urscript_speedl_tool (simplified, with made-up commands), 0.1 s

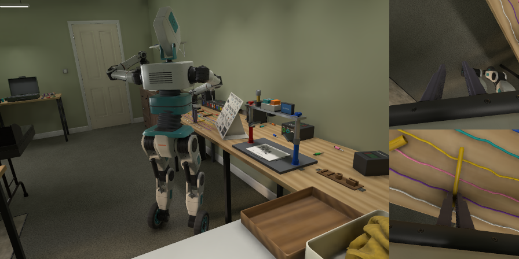R -33 578 2117, 0 100 0, 58 1 -81, 8. L -435 239 2160, 0 100 0, 100 0 -9, 39. Base. Camera 576, -2 29 96, 100 7 0

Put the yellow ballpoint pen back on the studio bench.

right: speedl(in_tool([0.000, 0.000, 0.000, 0.00, 0.00, 0.00]), a=5)
right: rq_move(206)
left: speedl(in_tool([0.000, 0.000, 0.000, 0.00, 0.00, 0.00]), a=5)
left: rq_move(176)
set_base([0.000, 0.000, 0.00])
